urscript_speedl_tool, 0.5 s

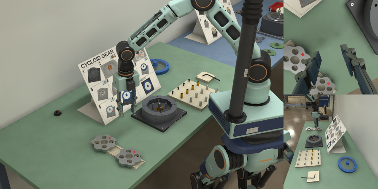R -65 958 1342, 0 100 0, 87 0 50, 46. Base. Camera 1064, 0 55 84, 100 0 0

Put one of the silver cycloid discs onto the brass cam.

speedl(in_tool([-0.037, -0.224, 0.022, 0.00, -0.01, -1.41]), a=5)
rq_move(169)
set_base([0.000, 0.000, 0.000])
